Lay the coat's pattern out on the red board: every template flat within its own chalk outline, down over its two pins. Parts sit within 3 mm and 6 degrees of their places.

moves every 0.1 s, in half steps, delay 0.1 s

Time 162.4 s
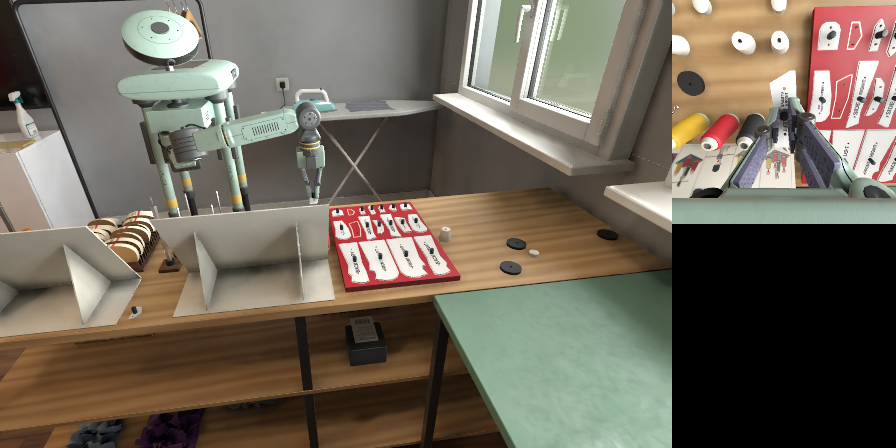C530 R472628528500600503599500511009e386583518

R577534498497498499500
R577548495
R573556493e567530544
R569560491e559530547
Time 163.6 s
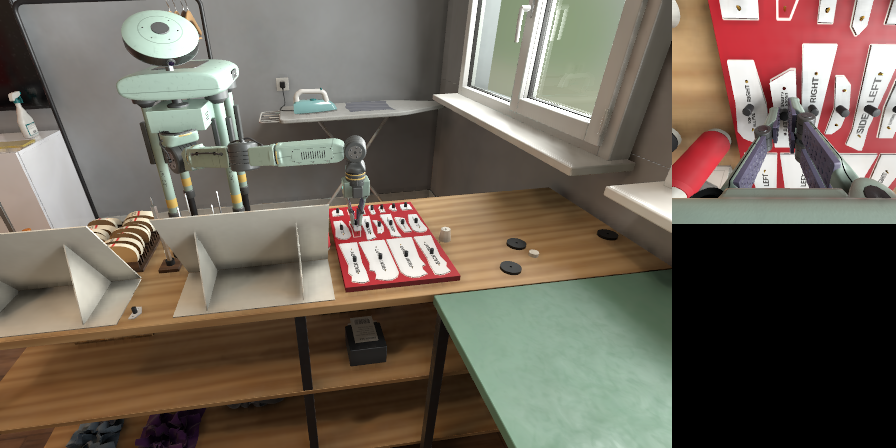C530 R507654528500600501599500513009e417600539

hold
hold
R498502501500502500500
R498504504500506500500
R499508503500508500500
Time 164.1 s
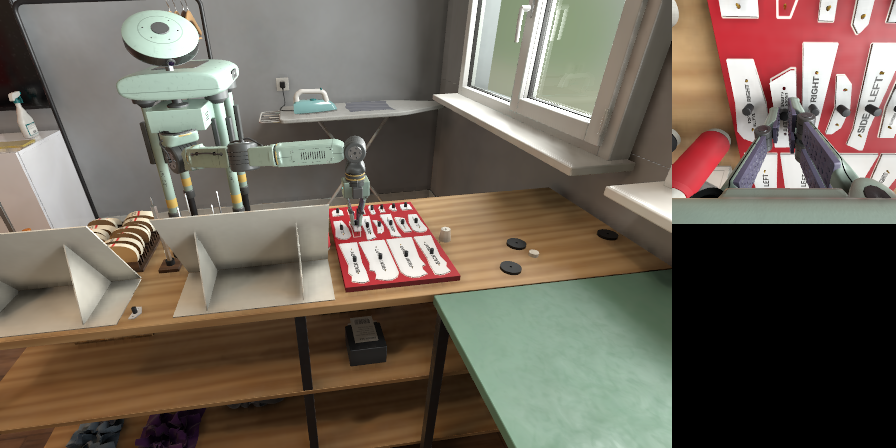C530 R506654527500600501599500513009e417600539

R499510503
R500512500
R500512500
R500510500
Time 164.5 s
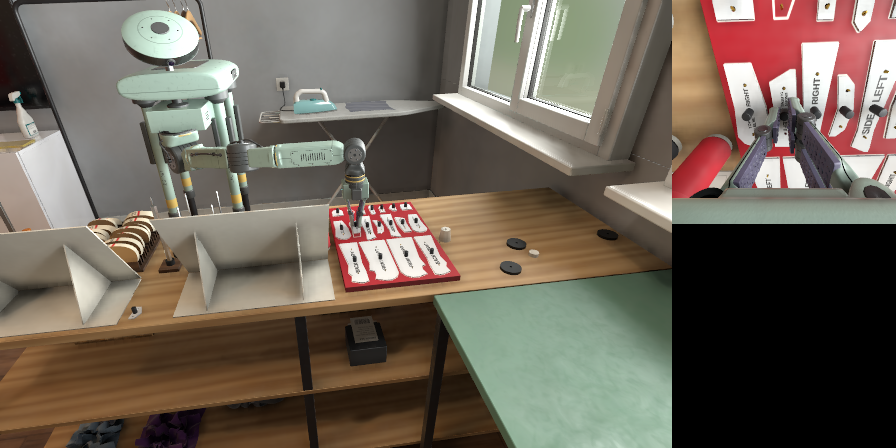C530 R506656528500600500600500509009e416600538

R500508500
R500508500
hold
hold
